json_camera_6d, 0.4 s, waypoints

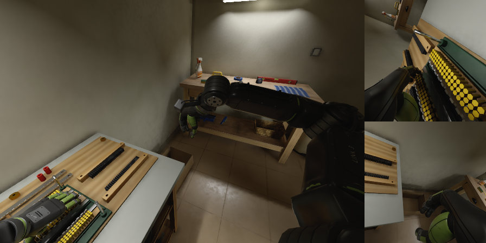R 25 40 546, 0 84 54, -50 -46 73, 30, tips 15 24 124, 24 69 125, 6 69 125, -10 40 66, -21 39 59. L -423 333 466, -41 66 63, -42 48 -77, 96, tips 15 30 112, 21 -123 113, 4 -122 115, -12 -118 115, -28 -116 94. Base. Camera 590, 0 -84 -54
{"right": {"position": [0.025, 0.040, 0.546], "rotation": [-0.868, 0.268, -0.418, -0.497, -0.464, 0.734], "gripper": 0.030, "thumb": [0.015, 0.024, 0.124], "index": [0.024, 0.069, 0.125], "middle": [0.006, 0.069, 0.125], "ring": [-0.010, 0.040, 0.066], "little": [-0.021, 0.039, 0.059]}, "left": {"position": [-0.423, 0.333, 0.466], "rotation": [0.809, 0.582, -0.082, -0.421, 0.476, -0.772], "gripper": 0.096, "thumb": [0.015, 0.030, 0.112], "index": [0.021, -0.123, 0.113], "middle": [0.004, -0.122, 0.115], "ring": [-0.012, -0.118, 0.115], "little": [-0.028, -0.116, 0.094]}, "base": [0.000, 0.000, 0.000]}

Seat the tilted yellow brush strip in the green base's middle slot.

{"right": {"position": [0.025, 0.040, 0.546], "rotation": [-0.868, 0.269, -0.418, -0.496, -0.464, 0.734], "gripper": 0.030, "thumb": [0.015, 0.025, 0.124], "index": [0.024, 0.069, 0.125], "middle": [0.006, 0.069, 0.125], "ring": [-0.010, 0.040, 0.066], "little": [-0.021, 0.039, 0.059]}, "left": {"position": [-0.425, 0.332, 0.466], "rotation": [0.862, 0.480, -0.162, -0.414, 0.483, -0.772], "gripper": 0.096, "thumb": [0.015, 0.028, 0.113], "index": [0.020, -0.120, 0.114], "middle": [0.004, -0.121, 0.116], "ring": [-0.012, -0.118, 0.115], "little": [-0.028, -0.115, 0.095]}, "base": [0.000, 0.000, 0.000]}
